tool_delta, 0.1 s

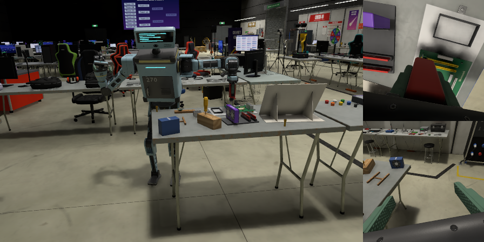R -630 255 2177, 39 36 -85, -87 -17 -47, 110. L 378 427 2068, -1 100 -1, -13 1 99, 42. Base. Camera 611, -1 30 95, 100 2 0

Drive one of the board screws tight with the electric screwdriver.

R501500501 L501500507500500503490 B500500500
